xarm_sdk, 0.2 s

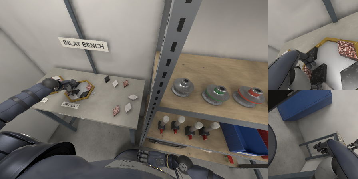R 189 -60 708, 34 34 -88, -38 90 20, 96, tips 15 -12 123, 21 106 124, 4 106 125, -13 107 122, -28 104 102. L 466 558 862, 2 1 -100, -87 -50 -2, 49, tips 15 -15 124, 24 -79 126, 6 -79 126, -10 -40 63, -21 -39 56. Base. Camera 124 15 1441, 61 12 -79, 20 -98 0
right.set_servo_cartesian([188.8, -60.4, 707.6, 167.0, 25.6, -162.9])
right.set_gripper_position(850)
right.move_thumb(15.0, -12.0, 123.1)
right.move_index(21.1, 105.7, 124.2)
right.move_middle(4.0, 106.4, 125.3)
right.move_ring(-12.5, 106.7, 121.6)
right.move_little(-28.1, 104.4, 102.2)
left.set_servo_cartesian([465.6, 557.7, 862.2, -178.6, 0.2, -60.1])
left.set_gripper_position(434)
left.move_thumb(14.8, -14.8, 124.3)
left.move_index(23.8, -78.7, 125.6)
left.move_middle(6.2, -78.8, 125.6)
left.move_ring(-9.8, -40.2, 63.1)
left.move_little(-21.3, -39.5, 56.2)
base.move(0.0, 0.0, 0.0)

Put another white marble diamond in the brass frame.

right.set_servo_cartesian([188.9, -60.4, 707.6, 167.0, 25.6, -162.9])
right.move_index(21.1, 105.6, 124.3)
right.move_ring(-12.6, 106.7, 121.6)
left.set_servo_cartesian([465.6, 557.7, 862.3, -178.6, 0.2, -60.1])
left.set_gripper_position(437)
left.move_thumb(14.9, -14.6, 124.3)
left.move_index(23.8, -78.1, 125.7)
left.move_middle(6.1, -78.5, 125.5)
left.move_ring(-9.8, -40.3, 65.6)
left.move_little(-21.1, -38.9, 58.9)
